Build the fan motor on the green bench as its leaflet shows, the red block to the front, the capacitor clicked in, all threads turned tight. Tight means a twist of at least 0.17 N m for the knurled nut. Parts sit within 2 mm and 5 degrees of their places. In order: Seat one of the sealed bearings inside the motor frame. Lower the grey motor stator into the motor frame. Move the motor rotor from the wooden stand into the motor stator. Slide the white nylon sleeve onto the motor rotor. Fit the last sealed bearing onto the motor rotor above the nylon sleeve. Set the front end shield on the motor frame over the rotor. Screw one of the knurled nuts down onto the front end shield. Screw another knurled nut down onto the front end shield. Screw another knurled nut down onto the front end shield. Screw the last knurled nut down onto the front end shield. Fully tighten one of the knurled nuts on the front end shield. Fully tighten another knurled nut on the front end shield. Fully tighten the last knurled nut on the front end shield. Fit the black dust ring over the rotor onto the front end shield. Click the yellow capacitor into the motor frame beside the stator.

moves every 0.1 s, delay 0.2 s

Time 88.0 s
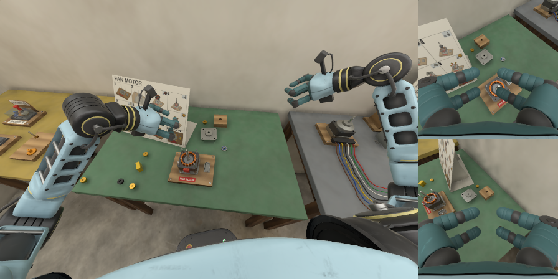C552 R569575360443563552567499574023t519480609i519519609m481520609r481480609e619581270 L471580336550565558575501434024t519520609i519480609m481480609r481520609e401592262

R448563483498497498500 L433447506504487497500e480477494
R451566484498497498500 L430453506504487497500e480480490
R456568485498496498500 L429461507504487497500e482484487
R460570487498496498500 L433469506504488497500
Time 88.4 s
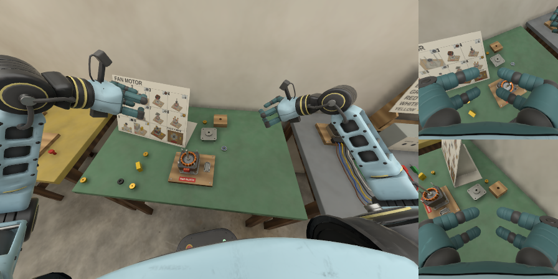C552 R551597355443566549564499576023t519480609i519519609m481520609r481480609e615590265 L449560338542561567584501446024t519520609i519480609m481480609r481520609e393583261

R465573488 L445478505503491498500
R469575489498497498500 L460486503502493498500
R473572490498497498500e479523492 L476492502
R479567492e479521493
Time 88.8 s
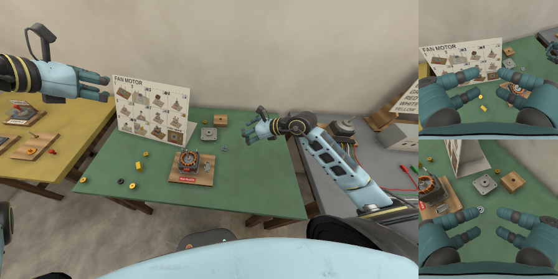C552 R540616352442568546562500578023t519480609i519519609m481520609r481480609e611595263 L432552340537558573589500455024t519520609i519480609m481480609r481520609e390580258

R485553494499498498500e482517495
R490538495
R494522496
hold
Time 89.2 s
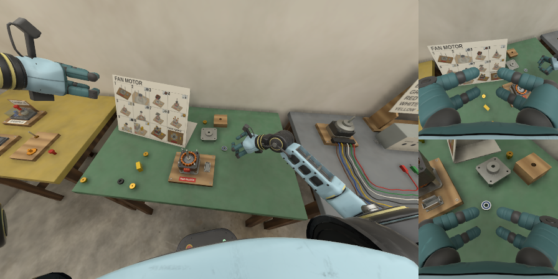C552 R533638350442570543560500580023t519480609i519519609m481520609r481480609e604603261 L428551341535557574590500457024t519520609i519480609m481480609r481520609e388579256

hold
hold
hold
hold
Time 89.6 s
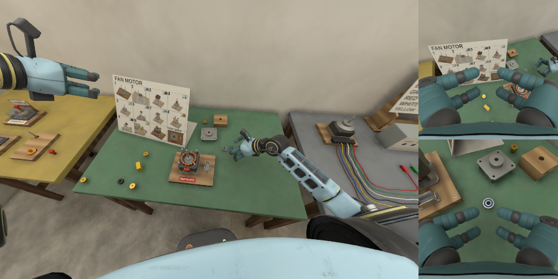C552 R532641349443570543560500580023t519480609i519519609m481520609r481480609e604603260 L428551341535557574590500457024t519520609i519480609m481480609r481520609e388579256

hold
hold
hold
R502500500 L501499498
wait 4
R499501500498499497500
R496504502495499494500
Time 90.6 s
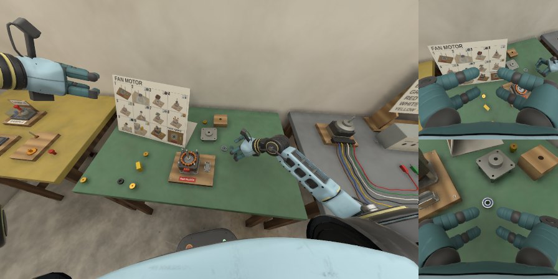C552 R533641350443570543560500580023t519480609i519519609m481520609r481480609e604603260 L428551341535557574590500457024t519520609i519480609m481480609r481520609e388579257

R492508505490500487500
R489513508485500480500
R486516511481500474500
R484518512478500471500
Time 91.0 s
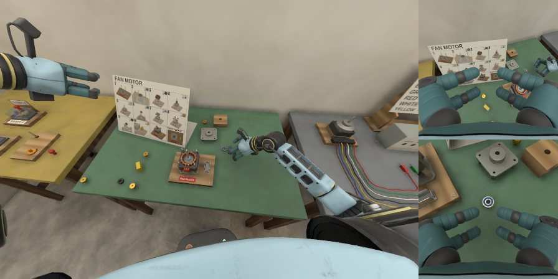C552 R531643351448577538559500581023t519480609i519519609m481520609r481480609e602604264 L428551341535557574590500457024t519520609i519480609m481480609r481520609e388579257

R483519512477500469500
R483519512478500469500
R485518510481500472500
R488517508485500477500
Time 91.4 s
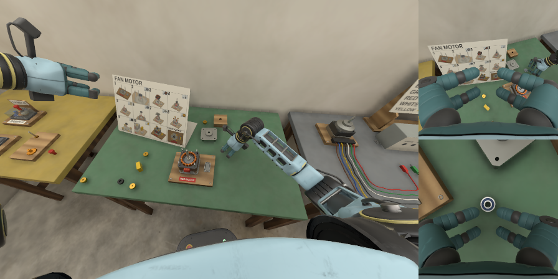C552 R526651354478597514559501581023t519480609i519519609m481520609r481480609e585603286 L428551341535557574590500457024t519520609i519480609m481480609r481520609e388579256

R493514505490500484500
R497511502
hold
R500503499499500499500
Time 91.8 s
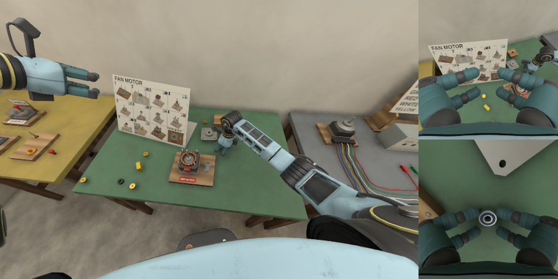C552 R524656356498600501559501581023t519480609i519519609m481520609r481480609e574600295 L428551341535557574590500457024t519520609i519480609m481480609r481520609e389579256

R500501499
hold
hold
hold
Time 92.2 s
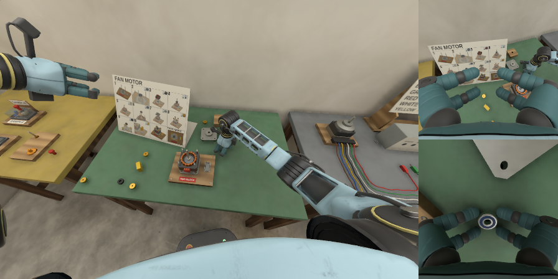C552 R524657356500600500559501581023t519480609i519519609m481520609r481480609e571600296 L428551341535557574590500457024t519520609i519480609m481480609r481520609e389579256

Rt500505500i500496501m500495500r500505500
R501500499
Rt500505500i500495500m500495500r500505500
Rt500505500i500495500m500495500r500505500
Rt500505500i500495500m500495500r500505500
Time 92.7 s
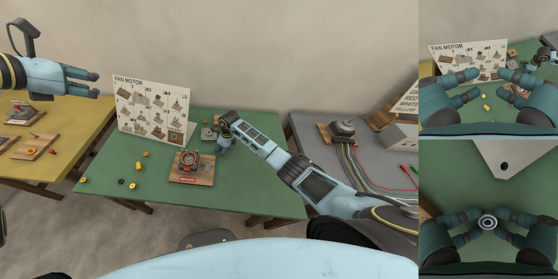C552 R524657356500600500559501581016t519484609i519517609m481516609r481483609e571600296 L428551341535557574590500457024t519520609i519480609m481480609r481520609e389579256

Rt500505500i500495500m500495500r500505500
R501501499t500505500i500495500m500495500r500505500
Rt500505500i500501500m500495500r500499500
Rt500505500i500501500m500495500r500499500
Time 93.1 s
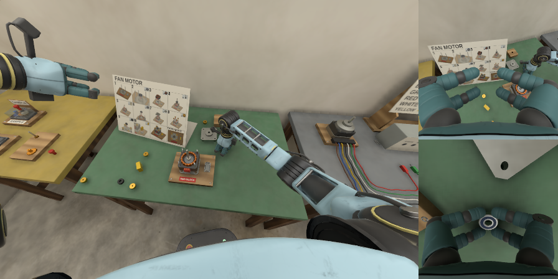C552 R524657356500600500559501581006t519489609i519512609m481512609r481488609e571600296 L428551341535557574590500457024t519520609i519480609m481480609r481520609e389579256

R501501499t500505500m500495500
Rm500495500
R501501499t500501498i500497498m500498498r500503498
R501501499t500502497i500495497m500496496r500505497
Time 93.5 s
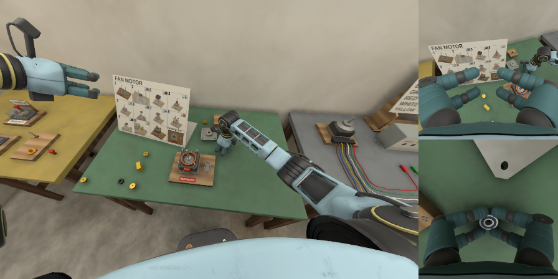C552 R524657356500600500559501581003t519493610i519512609m481509610r481488609e572600296 L428551341535557574590500457024t519520609i519480609m481480609r481520609e389579256

Rt500504495i500493495m500493494r500507495
Ri500494496r500506496
R501499499t500504497
Ri500496498m500494496r500504498
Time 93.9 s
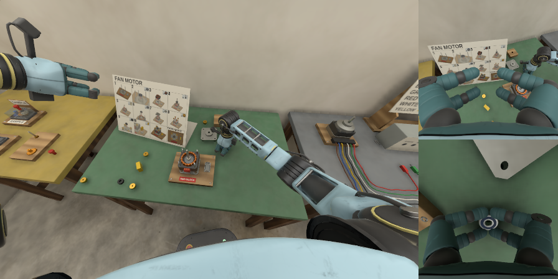C552 R524657356500600499559501581000t519493608i519509607m481508609r481491607e571600296 L428551341535557574590500457024t519520609i519480609m481480609r481520609e389579256

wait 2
R500496499
R499490499
R496478497500501500500e504492507
R491464494500503500500e506488510
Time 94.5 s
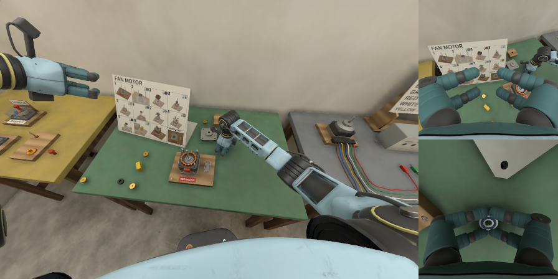C552 R524657356500600499559501581000t519493609i519509607m481508609r481491607e572600296 L428551341535557574590500457024t519520609i519480609m481480609r481520609e389579256

R483451488500505500500e506482515
R474441482500507500500e503477519
R464438476500509500500e497473523
R456439471500510499500e491467527
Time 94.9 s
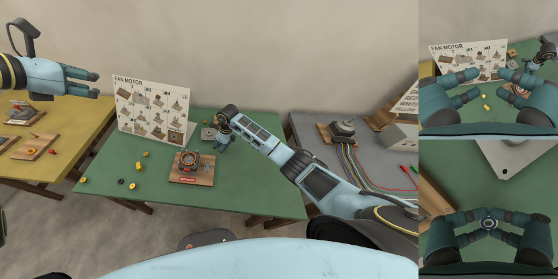C552 R520646354500600500562500579000t519493609i519509607m481508609r481491607e573597298 L428551341535557574590500457024t519520609i519480609m481480609r481520609e389579256

R448445466500510500500e484462529
R443451463499510500500e477458529
R440459460499510500500e469456527
R439466459499510500500e461462521
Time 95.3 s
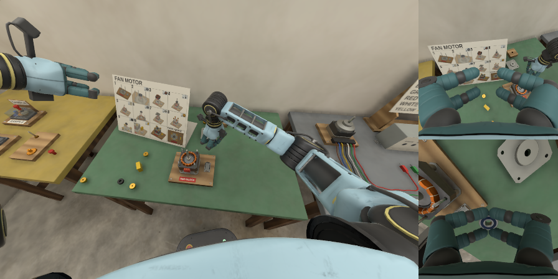C552 R506627346500600501569499572000t519493609i519509607m481508609r481491607e572588306 L428551341535557574590500457024t519520609i519480609m481480609r481520609e389579256

R445476463499509500500e461469514
R454486469500507500500e464478508
R469494479500505500500
R482500487
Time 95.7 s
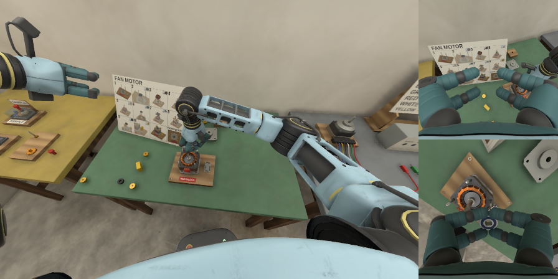C552 R488617334500600501576499565000t519493609i519509607m481508609r481491607e562576313 L428551341535557574590500457024t519520609i519480609m481480609r481520609e389579256

hold
hold
hold
hold
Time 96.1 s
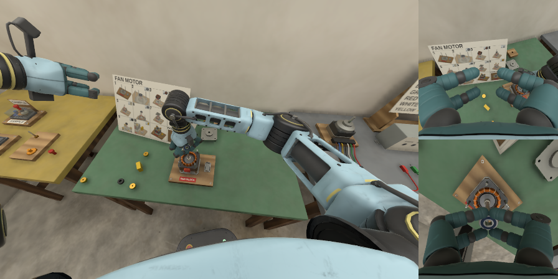C552 R481617330501600500578499562000t519493609i519509607m481508609r481491607e555573314 L428551341535557574590500457024t519520609i519480609m481480609r481520609e389579256

hold
hold
R501499499
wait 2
R501500499
R501501498
R501503498
R501504498
R502505499
R502505499
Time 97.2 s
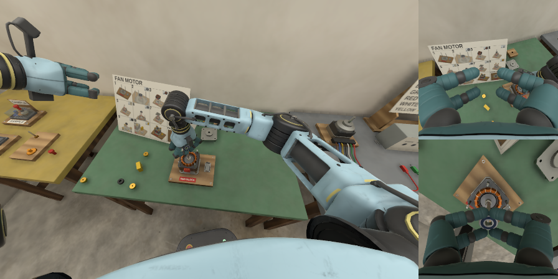C552 R481618330500600500578499562000t519493609i519509607m481508609r481491607e555573314 L428551341535557574590500457024t519520609i519480609m481480609r481520609e389579256

R501505499
R501505499
hold
hold
